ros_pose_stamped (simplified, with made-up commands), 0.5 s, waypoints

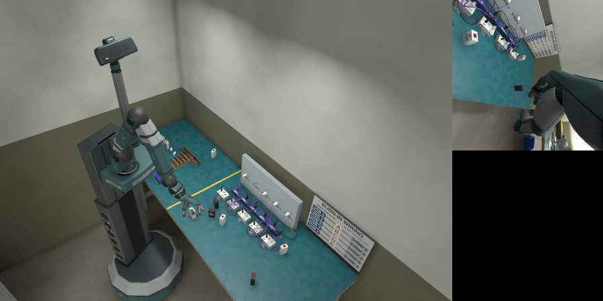R 518 -23 282, 28 -43 -86, 84 55 0, 18, tips 16 23 106, 17 70 107, 6 43 74. Base. Camera 1183 -829 1617, -39 66 -65, 86 51 1
pose: {position: {x: 0.5184, y: -0.0234, z: 0.2821}, orientation: {x: 0.458, y: 0.848, z: -0.128, w: 0.236}}
gripper: {position: 0.0182}
thumb: {thumb_x: 0.0164, thumb_y: 0.0234, thumb_z: 0.1064}
index: {index_x: 0.0170, index_y: 0.0702, index_z: 0.1073}
middle: {middle_x: 0.0061, middle_y: 0.0431, middle_z: 0.0739}
base: {forward: 0.0000, left: 0.0000, turn_left: 0.000}

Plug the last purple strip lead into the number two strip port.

pose: {position: {x: 0.5184, y: -0.0234, z: 0.2826}, orientation: {x: 0.459, y: 0.846, z: -0.129, w: 0.239}}
gripper: {position: 0.0184}
index: {index_x: 0.0167, index_y: 0.0694, index_z: 0.1071}
middle: {middle_x: 0.0061, middle_y: 0.0430, middle_z: 0.0739}
base: {forward: 0.0266, left: 0.0015, turn_left: 0.119}
